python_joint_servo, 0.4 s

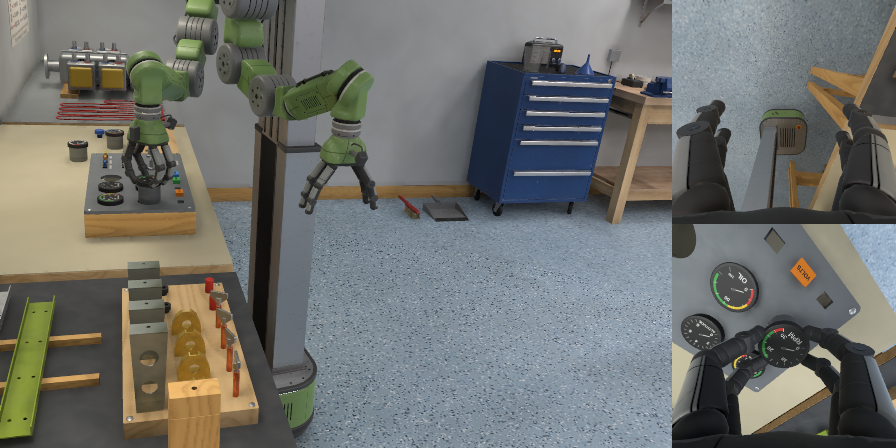R joints -62 34 9 65 127 139 61, 336 279 122, 0 0 -100, -61 79 0, 39, tips 20 -27 145, 18 28 145, -18 27 145, -18 -27 146. L joints 100 -7 70 51 60 -148 139, 4 633 168, 0 0 -100, 100 -3 0, 126, tips 18 74 147, 18 -74 147, -18 -74 147, -18 74 147. Torso joints 822. Base. Camera 599 1803 647, -42 -83 -37, -90 42 9
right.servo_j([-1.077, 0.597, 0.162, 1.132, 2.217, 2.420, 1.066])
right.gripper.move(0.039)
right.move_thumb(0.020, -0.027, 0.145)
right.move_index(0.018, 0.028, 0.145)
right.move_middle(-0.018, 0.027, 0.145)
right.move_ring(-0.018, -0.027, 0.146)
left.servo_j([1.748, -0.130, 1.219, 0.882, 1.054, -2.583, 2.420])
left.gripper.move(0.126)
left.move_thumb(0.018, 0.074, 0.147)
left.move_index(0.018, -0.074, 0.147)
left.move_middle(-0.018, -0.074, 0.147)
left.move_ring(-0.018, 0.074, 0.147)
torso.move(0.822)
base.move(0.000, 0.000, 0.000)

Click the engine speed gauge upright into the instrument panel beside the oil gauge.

right.servo_j([-1.077, 0.601, 0.139, 1.128, 2.251, 2.371, 1.101])
right.gripper.move(0.025)
right.move_thumb(0.018, 0.010, 0.128)
right.move_index(0.021, -0.024, 0.113)
right.move_middle(-0.015, -0.024, 0.113)
right.move_ring(-0.015, 0.024, 0.115)
